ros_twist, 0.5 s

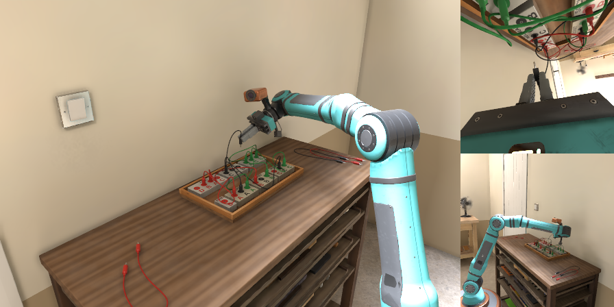R 811 14 156, 0 89 -45, -100 0 0, 11. Base. Camera -187 695 632, 77 -48 -41, -54 -84 -1

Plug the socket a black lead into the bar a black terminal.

twist: {linear: {x: 0.032, y: 0.057, z: -0.119}, angular: {x: -0.11, y: 0.00, z: -0.02}}
gripper: {position: 0.000}
cmd_vel: {linear: {x: 0.000, y: 0.000}, angular: {z: 0.000}}
